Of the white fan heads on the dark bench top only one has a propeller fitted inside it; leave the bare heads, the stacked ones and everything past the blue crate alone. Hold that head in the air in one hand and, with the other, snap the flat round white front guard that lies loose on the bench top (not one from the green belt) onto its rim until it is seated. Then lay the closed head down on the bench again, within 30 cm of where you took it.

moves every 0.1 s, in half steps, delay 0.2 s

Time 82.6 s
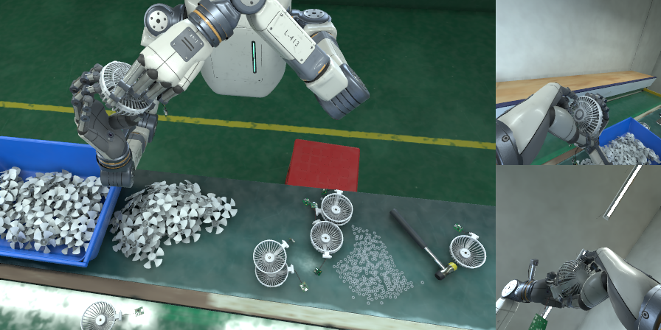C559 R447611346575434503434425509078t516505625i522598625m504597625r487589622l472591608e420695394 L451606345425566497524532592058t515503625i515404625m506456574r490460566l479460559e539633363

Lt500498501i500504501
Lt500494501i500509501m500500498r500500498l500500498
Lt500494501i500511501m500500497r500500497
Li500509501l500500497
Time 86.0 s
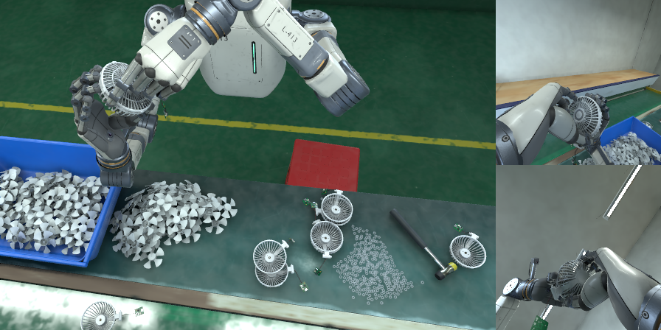C559 R447611346575434503434425509078t514504625i520598625m504597625r488589622l472591608e420695394 L450606345426567496524532592056t514502625i515406626m506455565r490458558l478459552e539631363

L500508500
L500508500
hold
hold
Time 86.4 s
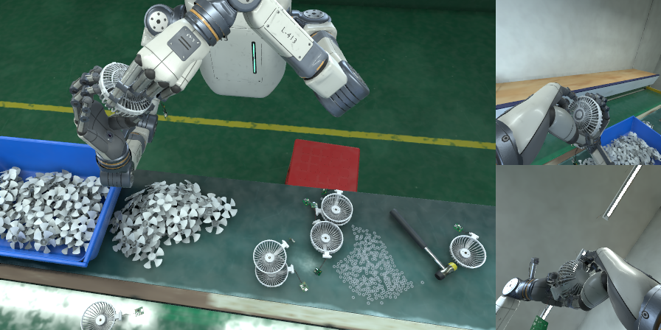C559 R447612346575434503434425509078t515504625i520597625m504596625r488589622l472591608e420695394 L451606345427568495524532592056t515502625i515406626m506455565r490458558l478459552e539632363

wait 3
Ri500465499r500497500 L500502500
L502500500
L502500500
hold
hold
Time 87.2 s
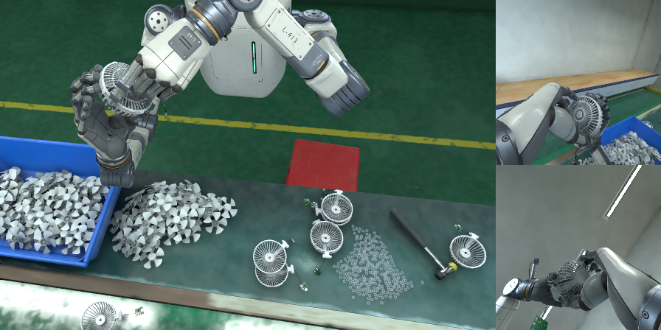C559 R447611346575434503434425509078t515504625i522597625m504597625r487589622l472591608e420695394 L451606345427568496524532592056t515502625i515406626m506455565r490458558l478459552e539632363

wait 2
Lt500497500i500504500
Lt500501500i500501500
Lt500502500i500498500
Lt500504500i500496500
Lt500506499i500492499m500501502r500500502l500500502
Lt500504499i500493499m500501505r500501504l500500503
Lt500503499m500500506l500501503
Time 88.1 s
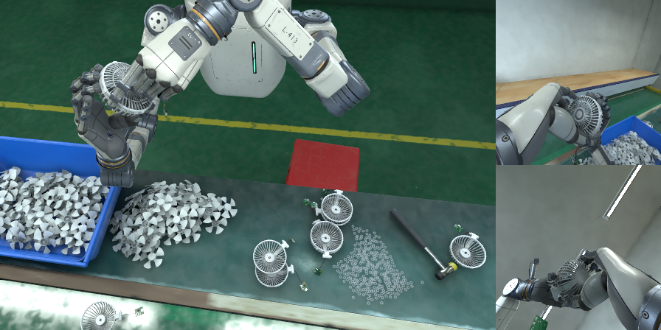C559 R447611346575434503434425509078t515504625i522597625m504597625r487589622l472591608e420695394 L451606345427568496524532592062t515505625i515402625m506455565r490458558l478459552e539632363

Lt500501500i500499500m500500506r500500504l500500503
Lt500501500m500500505r500499503
Lr500500502l501500502
Lr500500502
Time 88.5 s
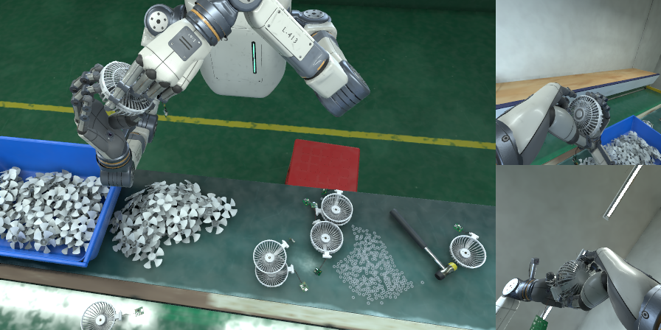C559 R447611346575434503434425509078t515504625i522597625m504597625r487589622l472591608e420695394 L451606345427568496524532592068t515510624i515396624m506456572r490459563l478459557e539632363

hold
Lr500500502l500500501
hold
Lr500501501
Ll501501501
hold
L502496500
L506492501500500502500
Rt504554486i497464499r502496500 L510490501499500504500
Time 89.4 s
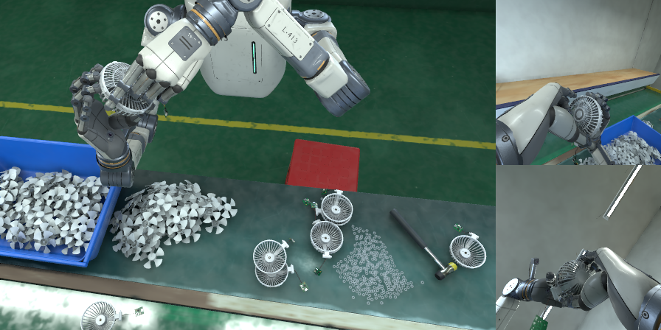C559 R447611346575434503434425509078t515504625i522597625m504597625r487589622l472591608e420695394 L451606345427568496524532592068t515509624i515397624m506456574r490460566l479461559e539631363

L512490502501502504500
L510492501
L504496501
hold
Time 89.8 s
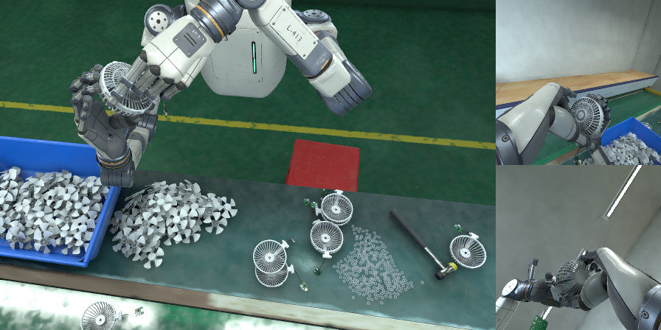C559 R447611346575434503434425509078t515504625i521598625m504597625r487589622l472591608e420695394 L453604346425566497524532592068t515509624i515397624m506456574r490460566l479461559e541632364

Lt500493501i500508501
Lt500487500i500514500
Lt500488499i500513497
Lt500490495i500511491
